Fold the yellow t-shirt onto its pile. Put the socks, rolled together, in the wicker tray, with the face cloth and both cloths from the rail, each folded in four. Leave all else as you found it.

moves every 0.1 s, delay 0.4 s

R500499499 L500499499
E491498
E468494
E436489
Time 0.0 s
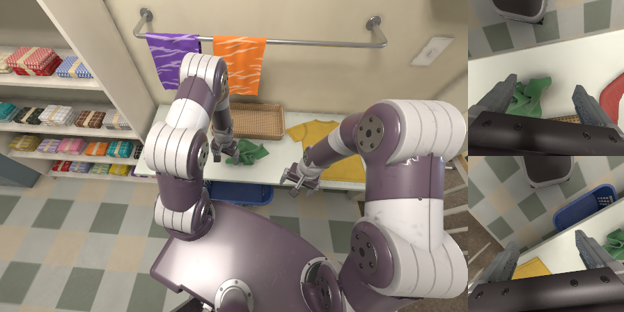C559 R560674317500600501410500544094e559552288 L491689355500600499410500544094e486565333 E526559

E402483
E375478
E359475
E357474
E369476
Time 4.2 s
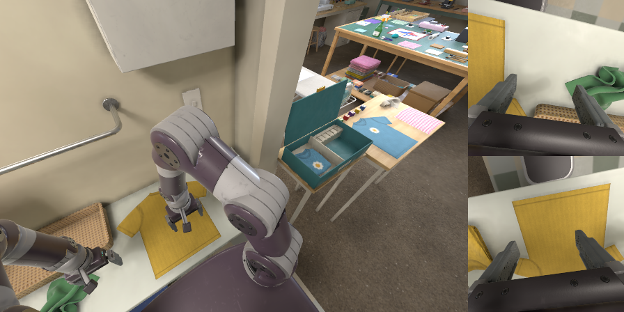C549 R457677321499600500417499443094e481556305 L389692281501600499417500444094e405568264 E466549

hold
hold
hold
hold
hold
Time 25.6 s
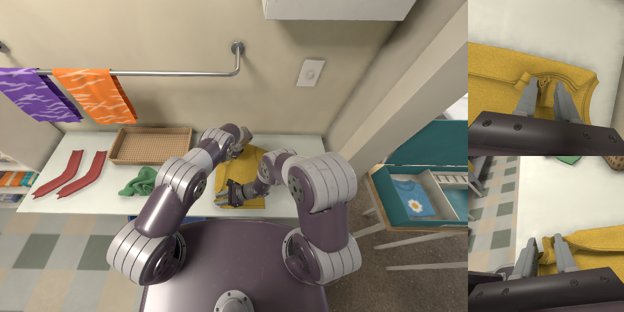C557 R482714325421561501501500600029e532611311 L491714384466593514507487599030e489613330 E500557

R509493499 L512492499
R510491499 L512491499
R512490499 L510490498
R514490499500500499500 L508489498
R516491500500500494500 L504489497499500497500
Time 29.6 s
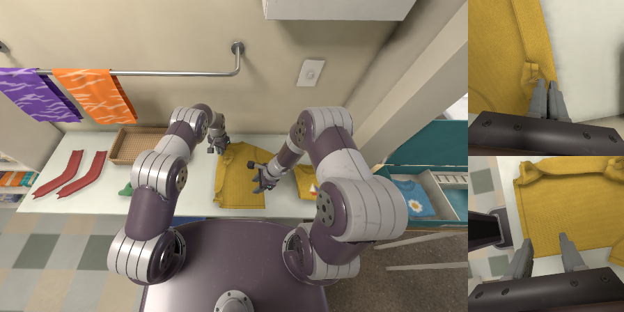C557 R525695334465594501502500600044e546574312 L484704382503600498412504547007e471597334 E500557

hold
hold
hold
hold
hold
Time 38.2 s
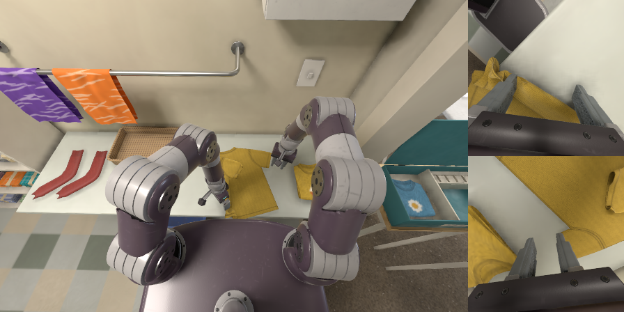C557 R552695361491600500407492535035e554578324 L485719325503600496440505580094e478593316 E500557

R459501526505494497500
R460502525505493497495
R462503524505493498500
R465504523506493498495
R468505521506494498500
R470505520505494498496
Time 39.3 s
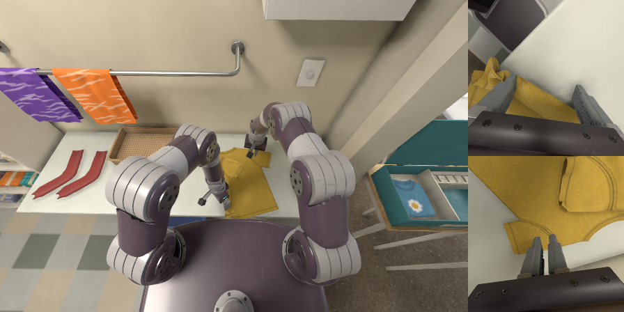C557 R523698381497599511402495517013e534588329 L485719325503600495440506580094e478593316 E500557

R485509510505493498500
R487511508504496499500
R489515506503499500492 L500499499501500500500
R490518505503500500500 L500499499502500501500
R491520504 L500500499503500502500
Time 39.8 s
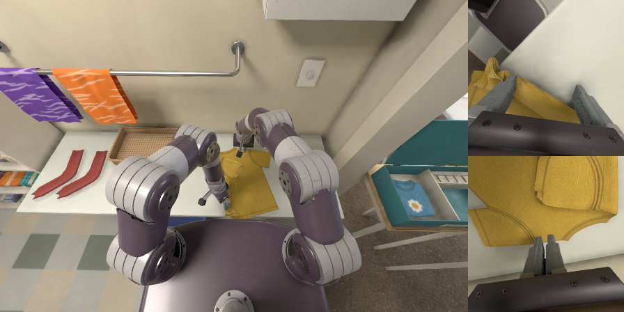C557 R511703388500598519400499505009e526596330 L485719325503600495440506580094e478593316 E500557

R494519504502500500500 L500500499503500502500
R496517502502500500500 L500499499503500502500
R498513500 L500500498503500503500
R499509499 L500500498504500503500
R500507500 L501500498504500503500
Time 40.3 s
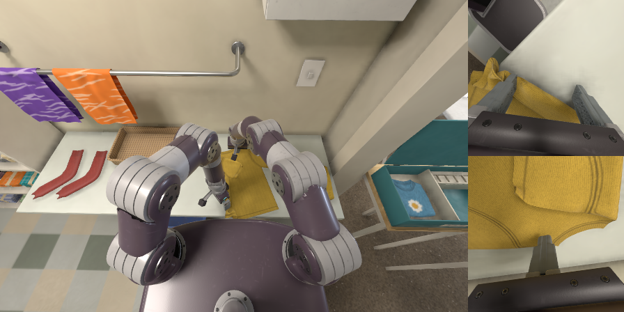C557 R505712392500597524400500501000e522607331 L485719325502600498439503580094e479593316 E500557

R500505499 L500501498503500503500
R501502499 L500501498502500502500
hold
hold
hold
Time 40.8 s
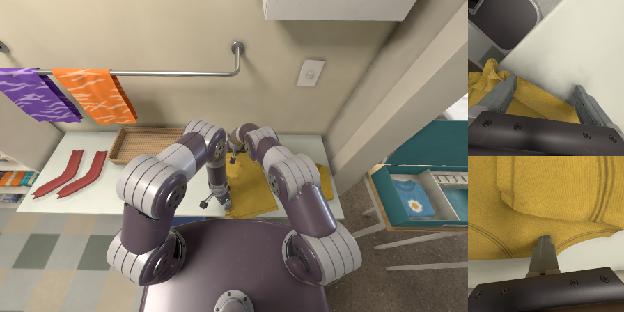C557 R504719393500597525400500501000e522614331 L485718325498600504440496580093e484591318 E500557

R501501500 L498502500501501501500
R502501501501501500500 L497501501
R504501503502503501500 L496501504501502501500
R505501504502504501500 L494502507501504501500
R506501505502505501500 L493501510501505501500
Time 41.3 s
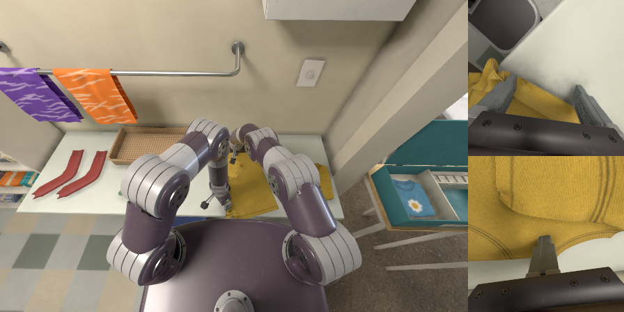C557 R504719393500597526400500501000e522614332 L485718326497600505440494580093e485591319 E500557

R507501507502506502500 L492501512501506501500
R509501507502506502500 L491502514501507501500
R510501507503507502500 L491501515501507501500
R510501507503507502500 L492501515501507501500
R510501507503507502500 L492502514501507501500
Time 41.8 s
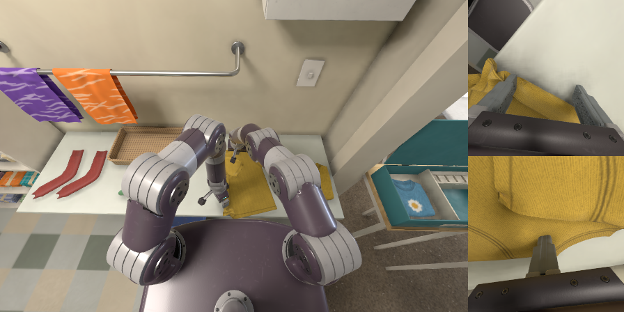C557 R506719396500596529400498508000e523615332 L483718329497600505445494583094e483591321 E500557

R510501506503507502500 L493501514501507501500
R510501505502506502500 L493501512501507501500
R509501503502505502500 L495501511502506501500
R507501502502505501500 L496501509502504501500
R506501501 L497501506501503501500
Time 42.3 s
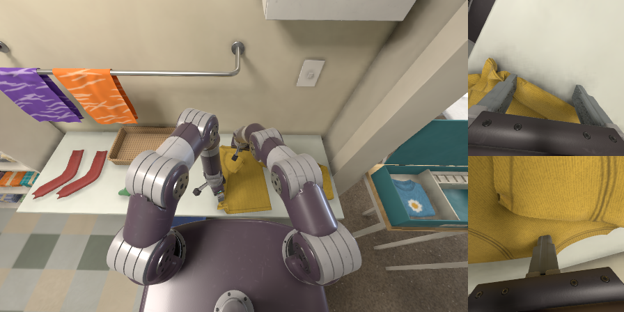C557 R511719400500594533402493520000e525616333 L479718337498600505456494590094e479591327 E500557

R504501500500502500500 L498501504501502500500
hold
hold
hold
R502493498 L499493499
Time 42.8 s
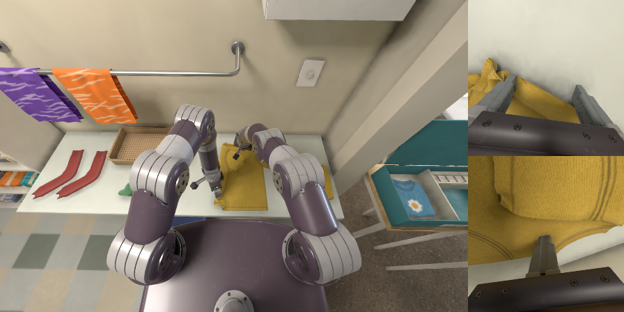C557 R514718402500593536404490527000e528616333 L477718342498600506464494593094e476591331 E500557

R503485497 L498485499501500501496
R503481497 L497482500
R503483495500500500510 L496484498500500500493
R505488495499501500507 L496489497499496497500
R506493495498502501500 L495493496498493494500
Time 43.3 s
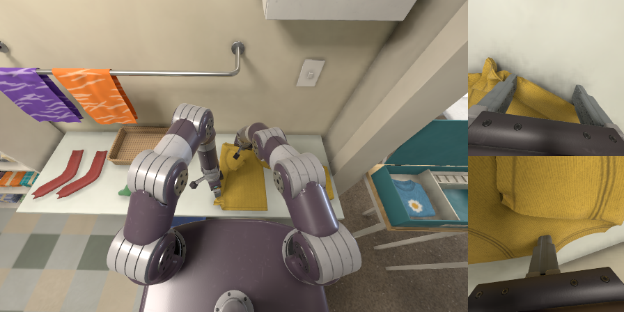C557 R515717401501593535404490527000e528615332 L477716342498600506464494593093e476590330 E500557

R506495495497503501505 L494494495497491493493
R511495492496503501500 L491493492496488491500
R517494490495503501503 L489493488495486489493
R522494487495504501500 L487493486495486488500
R525494486495504501504 L486494484495485488493
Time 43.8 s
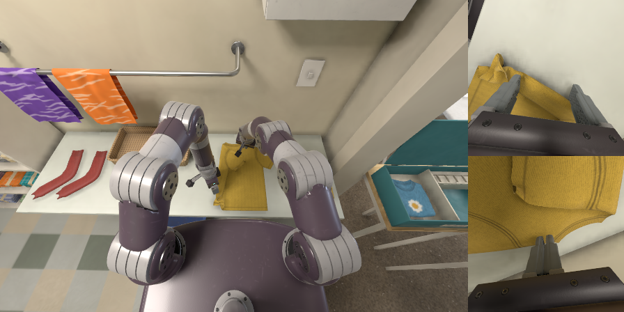C557 R517711399500594534405490529004e529607332 L475710341503600505458497591076e471584325 E500557

R527495486495504501500 L487495484495485488500
R529495486494504501503 L488495484495485488493
R529496485494504500500 L491496485494485488500
R528496485495504500504 L495497487494485488496
R527497486495504501500 L498499488494487489500
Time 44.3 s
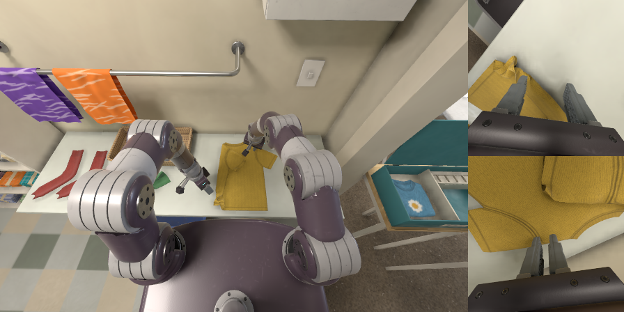C557 R527708394500597526407491536015e535601333 L469707335523597500437515576062e457585313 E500557

R525498488495504501504 L501500489493488490496
R521498489494504501500 L503501490491489490500
R517498491495503501500 L503502490491489490496
R513500492495503500500 L503504490492489490500
R510502494496503500500 L504505491492489490496
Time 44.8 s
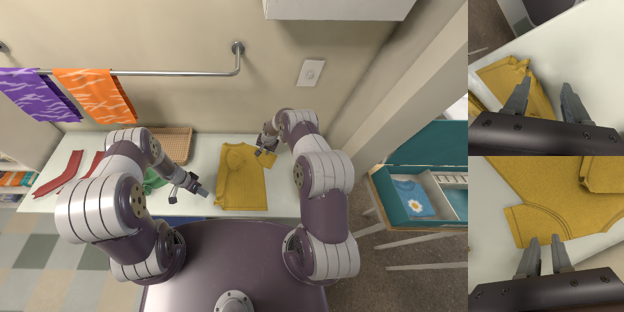C557 R542706387500599517410493544026e544596333 L466705329543590499425537555047e445587308 E500557

R509504495496503500500 L505506491491490490500
R508506495496502500503 L506507492491489490496
R507508495497502500500 L508508492492489491500
R506509495497502500500 L509509493492489491495
R505510496497503500500 L511510493492489490500
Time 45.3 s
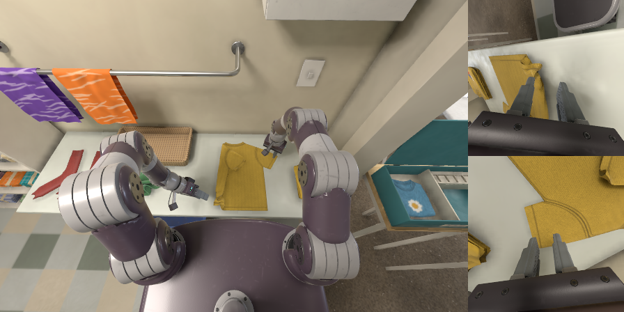C557 R550707383500600508413496549026e549596333 L468707324560580496425558532039e439593310 E500557

R504511497497503500500 L512511494492489490500
R502507498498502500500 L509508496495493494500
L504503498498497498500
R500499499
hold
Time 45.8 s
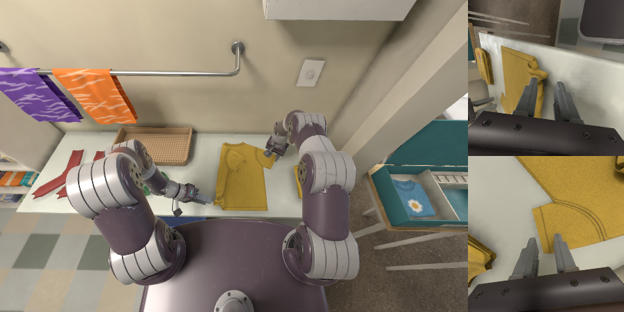C557 R553712381500600502416499554029e551601335 L473712321574567498433574506030e434604312 E500557

R500500499500499500503
R499503500 L502500499500500501500
R498506502500499500500 L505502499500500502500
R498507502500499500500 L506503499500500503500
R498507501500498500500 L506502499501500503503
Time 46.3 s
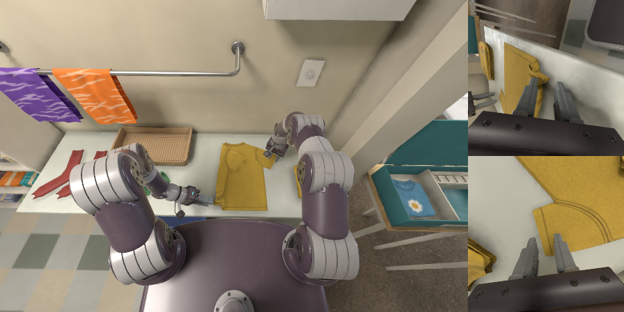C557 R553713381500600500416500554029e551603335 L474714320577564499436577501030e433608312 E500557

R498506501 L507501498501500503500
R499506500500498500500 L507501498500500503500
R500505500 L507500499500500502500
R501505500 L509500499
R501504499 L509500500
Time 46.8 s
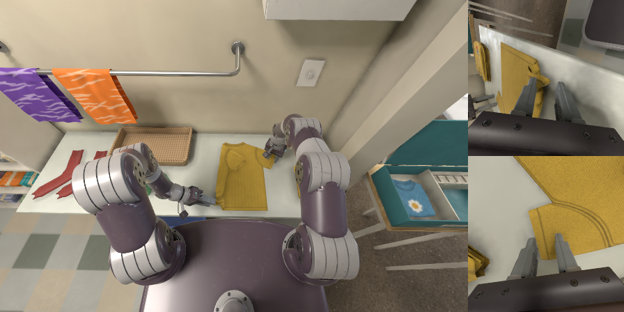C557 R552717382500600500415500552032e551607336 L477715320574567499433574501033e436608312 E500557

R500503499 L508500499
R500502499 L508499499
L507499499
L505499500
hold
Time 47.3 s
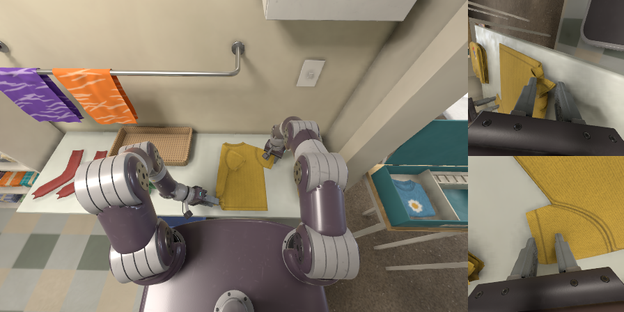C557 R552720383500600500414500551032e551610336 L480715320572570499430572501033e440606313 E500557

hold
L501497499
L502494499
L503494500e501494503
Re500504500 L503495500e501495506
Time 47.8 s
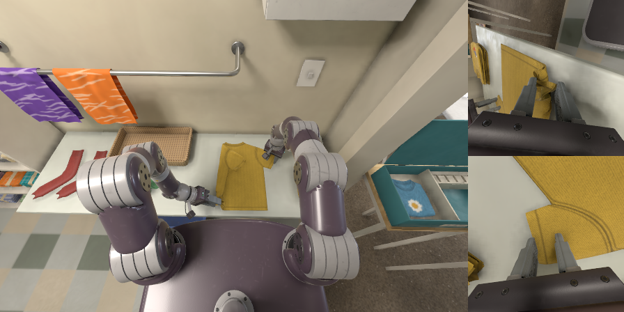C557 R552720383500600500414500551032e551610336 L482715320572569499431572501033e442606313 E500557

L503495499
L503496499
L504496499
L505496500
L505497500
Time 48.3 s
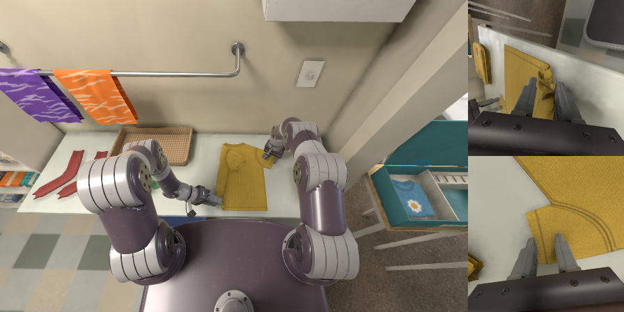C557 R552721383500600500414500551032e551611336 L484714320572569499431572501033e443605314 E500557

L505498499
hold
hold
hold
hold
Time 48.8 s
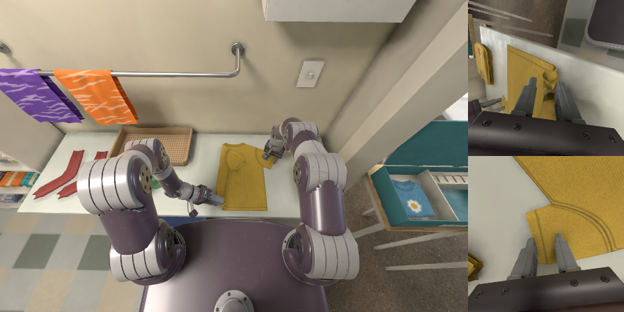C557 R552721383500600500414500551032e551611336 L486713320572569499431572501033e445604314 E500557

L502501499500500507500
L502503500500500513500
L503503499501500516500
L503502499501500516500
L502502500500500516500
L501503500500500516497
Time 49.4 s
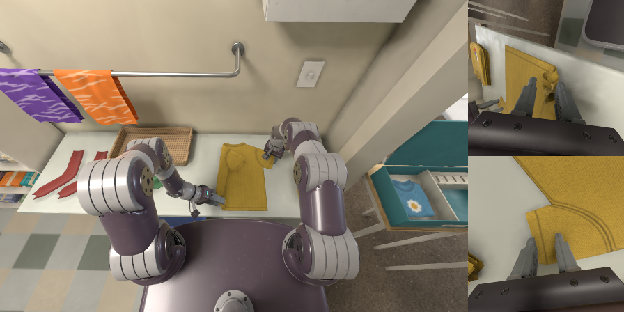C557 R552721383500600500414500551032e551611336 L487713320567574499426567501033e447602314 E500557

L502503500500500516500
L502502499500500516500
L502501500501500516500
L501501499501500515493
L499501499500500509500
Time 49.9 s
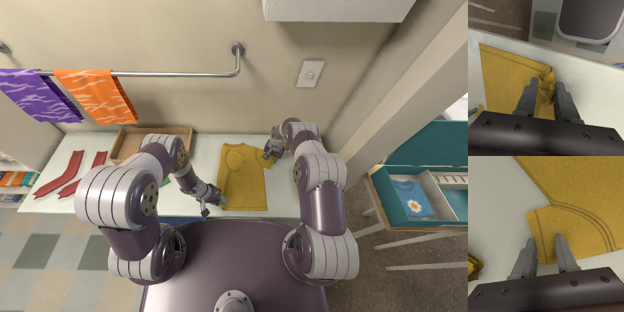C557 R552721383500600500414500551032e551611336 L487715320543590499410543501030e459595311 E500557

L497501499500500503492
R500502498 L495501499
L495501500500500500493
L495501499
L496500499500500500495
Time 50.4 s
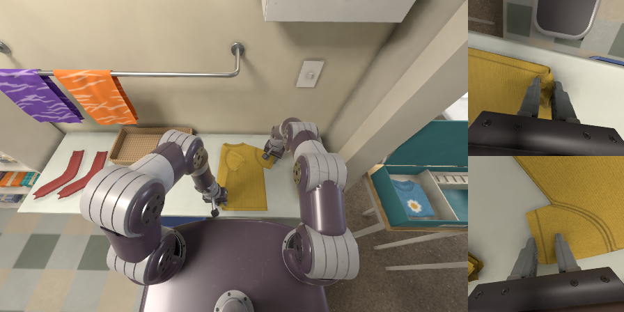C557 R552721383500600500414500551032e550611336 L487716320521598499402521501015e471591309 E500557

L496500500
L496500499
L497500499
hold
hold
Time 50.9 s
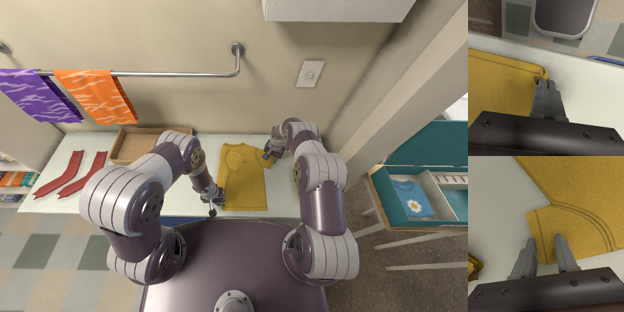C557 R552721383500600500414500551032e551611336 L485717320521598500402521502003e469591310 E500557

hold
L497497498500500501500
L493495497500500502500
L492493496500500502500
L492493497500500502500
L492493496500500502500
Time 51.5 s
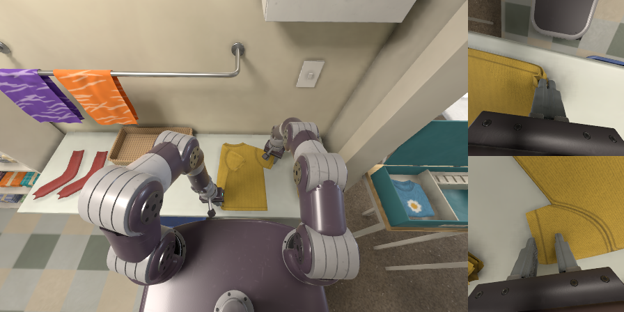C557 R552721383500600500414500551032e551611336 L483717320521598500402521501003e468592310 E500557

L492493497500500502500
L492494496500500502500
L493494496500500502500
L493493496500500502500
L493493497500500502500
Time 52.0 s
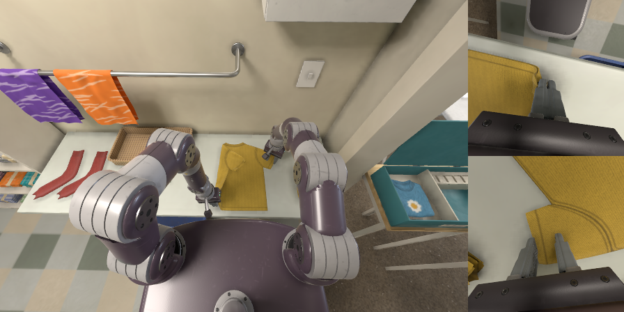C557 R552721383500600500414500551032e551611336 L479713319518598500402518501003e467588308 E500557

L495496498500500502500
hold
hold
hold
hold
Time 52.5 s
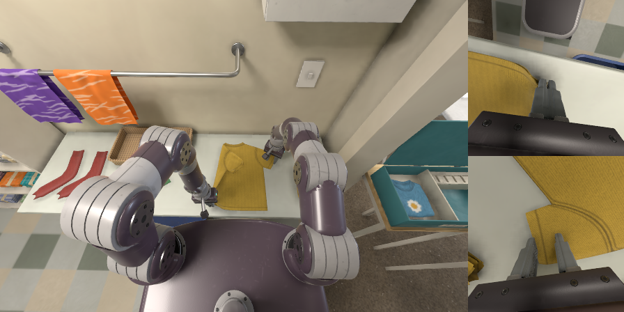C557 R552721383500600500414500551032e551611336 L476710317515599500401515501003e465584307 E500557

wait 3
L499502499500500505500
L499505499500500511500
L500506499501500513500
L501505499501500513500
L502504499501500513500
L502504499500500513500e527507505
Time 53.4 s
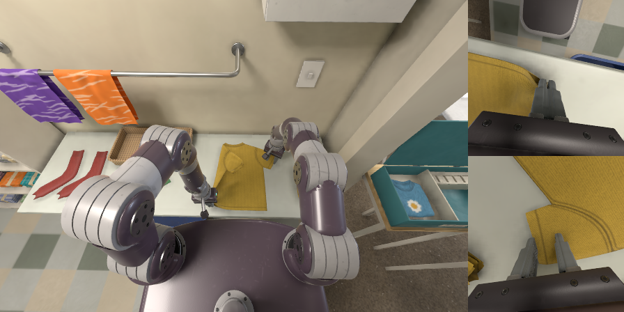C557 R552721383500600500414500551032e551611336 L475710317511599500401511501002e466584308 E500557

L503504499500500513500
L504503498500500513500
L507502498501500512500
L510502499501500512500
L512502499500500512500
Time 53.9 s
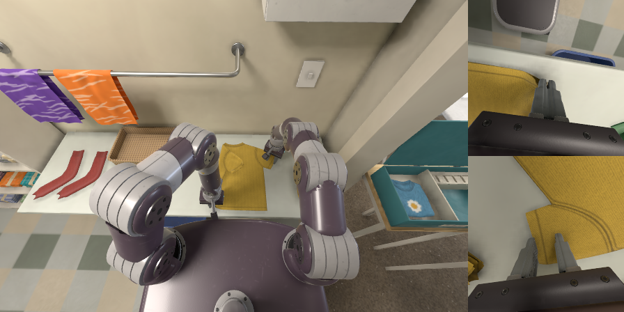C557 R552721383500600500414500551032e550611336 L475713317487599500401487502002e480587310 E500557

L514502498500500511500
L514502498500500509500
L512502498500500507500
L511503499500500506500
L511504499500500506500
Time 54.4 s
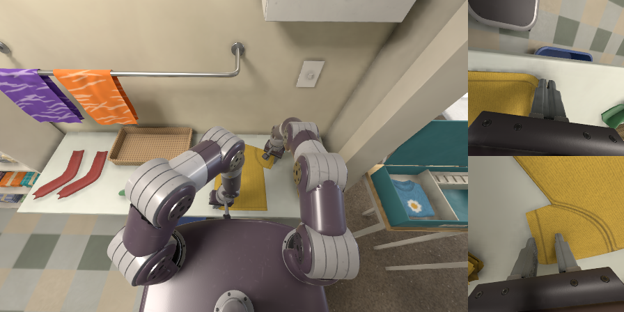C557 R552721383500600500414500551032e550611336 L479715317465594501406465501002e496591311 E500557

L510504498500500506500
L509504498501500506500
L505502499
L501500499500500501500
hold
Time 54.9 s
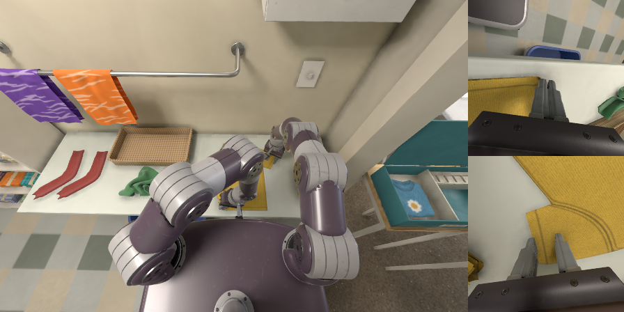C557 R552721383500600500414500551032e550611336 L486716317452588500412452502002e506597309 E500557

L499500500
hold
hold
L506499499500500498500
L512499498500500496500
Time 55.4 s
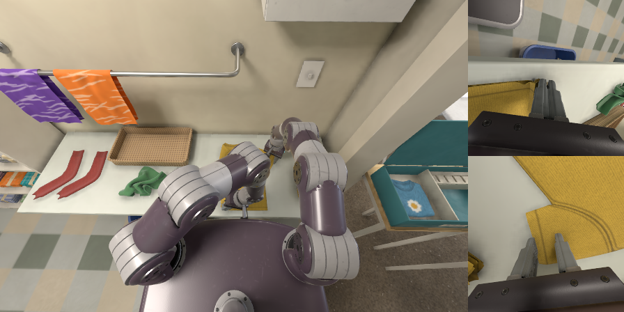C557 R552721383500600500414500551032e550611336 L488717316447585501415447501002e510600307 E500557

L514499498500500495500
L512499499500500495500
L509499499500500495500
L506500499500500495510
L503500499499500493506
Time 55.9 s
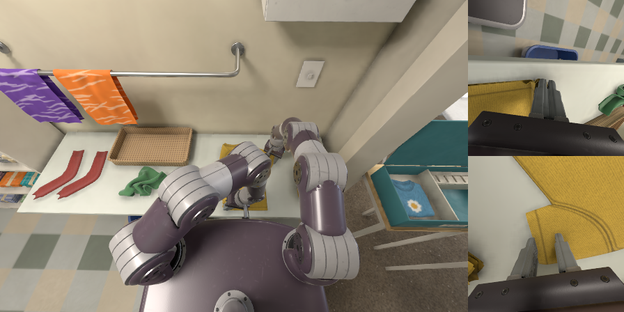C557 R552721383500600500414500551032e550611336 L491717316449586501414449501002e510599306 E500557

L502500500499500490506
L501499500500500489500
L501499500500500489508
L500500500500500489500
L501500500500500489500
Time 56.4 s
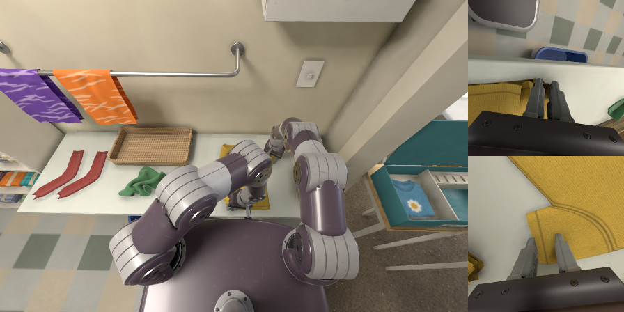C557 R552721383500600500414500551032e550611336 L495717316458591501409458501010e509597306 E500557

L503500500500500490500
L505500500501500492500
L508500500501500493500
L511499500501500493500
L514500499501500493500
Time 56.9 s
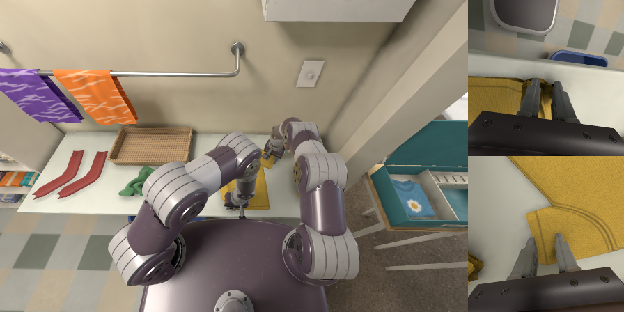C557 R552721383500600500414500551032e550611336 L496717316477597501403477501022e503592309 E500557

L515500499501500492500
L516500500501500492500
L516499500501501493500
L516496500502501495500
L516492500503500496504
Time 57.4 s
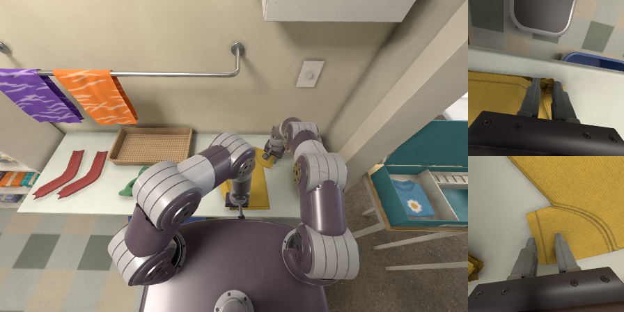C557 R552721383500600500414500551032e550611336 L502718316491600502400491501022e500591307 E500557

L518487500503500497500
L518485500503500497500
L519486500503500498500
L519489500503500498500
L512494499
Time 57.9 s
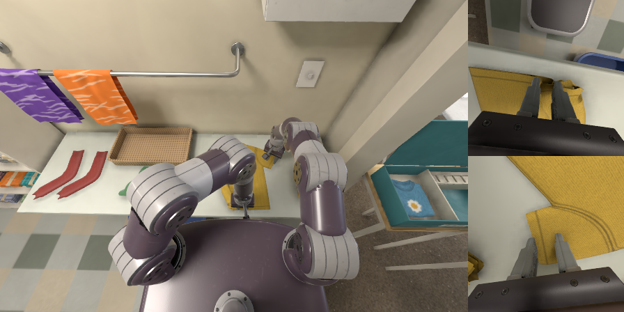C557 R552721383500600500414500551032e550611336 L510716317501600506400501502026e499591304 E500557

hold
hold
hold
hold
L507502501501499500500
